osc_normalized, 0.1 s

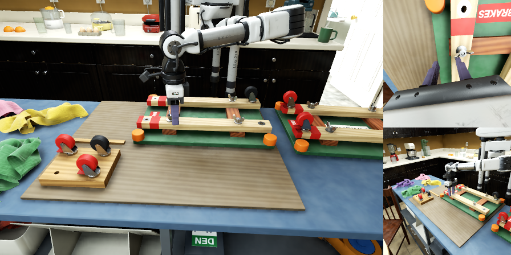R 613 -236 899, 1 1 -100, -100 8 -1, 40. Base. Camera 1240 -329 1263, -82 19 -54, 22 98 2

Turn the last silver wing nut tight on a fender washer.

[-0.009, -0.045, -0.001, 0.003, 0.002, 0.062, 0.28, 0.000, 0.000, 0.000]
